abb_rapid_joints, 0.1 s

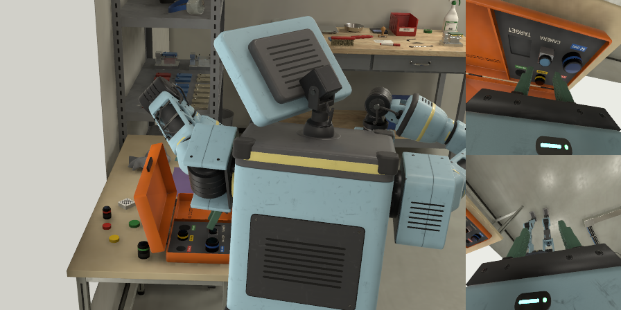R joints 97 37 -70 119 -81 107 -97, 355 -142 298, 0 0 -100, 1 -100 0, 58. L joints -58 140 34 128 -99 70 2, 306 313 88, -7 38 -92, -98 -18 0, 40. Torso joints 514. Base. Camera -1269 -52 1052, 89 17 -41, 20 -98 3
T_ROB_R: MoveAbsJ [97.3,36.7,-69.8,119.0,-81.1,107.4,-97.0], vmax, fine, tool0;
T_ROB_R: g_MoveTo 58.1;
T_ROB_L: MoveAbsJ [-57.6,140.1,34.2,127.7,-98.8,70.4,2.3], vmax, fine, tool0;
T_ROB_L: g_MoveTo 40.4;
Set_torso [513.5];
Set_base [0.0,0.0,0.0];

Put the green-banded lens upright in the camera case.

T_ROB_R: MoveAbsJ [97.1,36.8,-69.9,118.9,-81.2,107.3,-97.2], vmax, fine, tool0;
T_ROB_L: MoveAbsJ [-52.6,137.1,33.3,130.0,-96.4,72.4,-0.8], vmax, fine, tool0;
Set_base [0.1,0.0,0.0];
